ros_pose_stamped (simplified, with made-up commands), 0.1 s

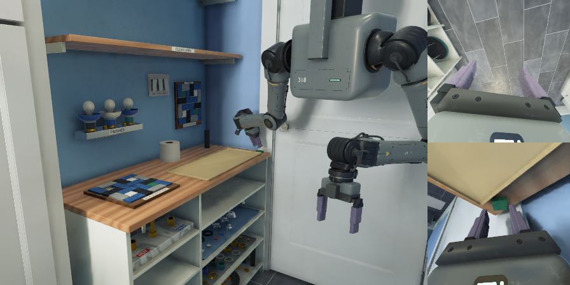R -275 -673 52, -41 10 -91, -20 -98 -2, 46. L 267 218 55, 9 5 -100, 2 100 5, 94. Base. Camera 1032 674 465, -57 -79 -21, -81 59 0
right_pose: {position: {x: -0.2751, y: -0.6727, z: 0.0524}, orientation: {x: -0.971, y: 0.097, z: 0.214, w: 0.031}}
right_gripper: {position: 0.0456}
left_pose: {position: {x: 0.2673, y: 0.2184, z: 0.0554}, orientation: {x: 0.011, y: 0.999, z: 0.024, w: 0.044}}
left_gripper: {position: 0.0940}
base: {forward: 0.0000, left: 0.0000, turn_left: 0.000}

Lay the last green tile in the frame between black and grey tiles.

right_pose: {position: {x: -0.2944, y: -0.6725, z: 0.0503}, orientation: {x: -0.965, y: 0.136, z: 0.221, w: 0.034}}
left_pose: {position: {x: 0.2675, y: 0.2184, z: 0.0554}, orientation: {x: 0.011, y: 0.999, z: 0.024, w: 0.044}}
